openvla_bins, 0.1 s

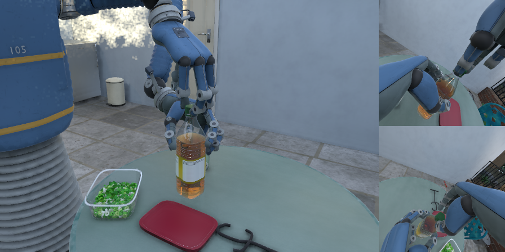R 7 -60 784, -1 93 36, 55 30 -78, 41, tips 27 41 198, 41 108 200, 11 108 200, -18 65 106. L 6 51 839, -4 74 -67, -100 -2 4, 76, tips 27 -23 198, 42 -125 200, 11 -125 200, -19 -69 90. Camera 1233, 1 -93 -36

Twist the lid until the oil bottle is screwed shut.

128 128 128 128 108 120 69 128 128 128 128 128 128 128 128 128 128 128 128 128 128 128 128 128 128 102 128 128 128 128 128 128 128 128 128 128 128 128
